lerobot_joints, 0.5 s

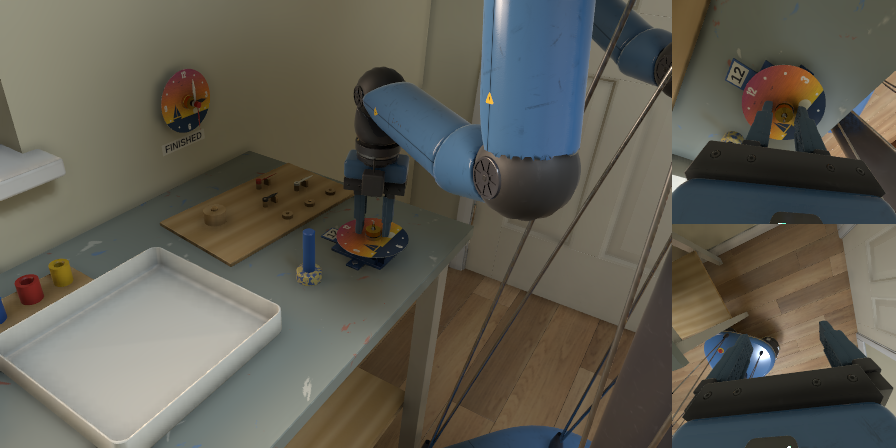R joints 5 13 94 4 -98 151, 546 -240 147, 16 5 -99, 43 -90 3, 94. L joints 2 -20 112 0 -92 146, 311 224 50, 0 0 -100, -52 -85 1, 33. Torso joints 750. Base. Camera -411 560 544, 80 -30 -53, -34 -94 2
{"right_j1.pos": 4.6, "right_j2.pos": 12.8, "right_j3.pos": 94.5, "right_j4.pos": 3.6, "right_j5.pos": -98.1, "right_j6.pos": 150.8, "right_grip.pos": 100, "left_j1.pos": 2.2, "left_j2.pos": -19.7, "left_j3.pos": 111.5, "left_j4.pos": 0.3, "left_j5.pos": -92.0, "left_j6.pos": 146.3, "left_grip.pos": 35, "t1.pos": 750.2, "forward.pos": 0.0, "left.pos": 0.0, "turn_left.pos": 0.0}

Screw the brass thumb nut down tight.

{"right_j1.pos": 4.6, "right_j2.pos": 12.8, "right_j3.pos": 94.5, "right_j4.pos": 3.6, "right_j5.pos": -98.1, "right_j6.pos": 150.8, "right_grip.pos": 100, "left_j1.pos": 2.0, "left_j2.pos": -19.7, "left_j3.pos": 111.6, "left_j4.pos": 0.2, "left_j5.pos": -92.1, "left_j6.pos": 132.3, "left_grip.pos": 21, "t1.pos": 750.2, "forward.pos": -0.1, "left.pos": 0.1, "turn_left.pos": 0.0}
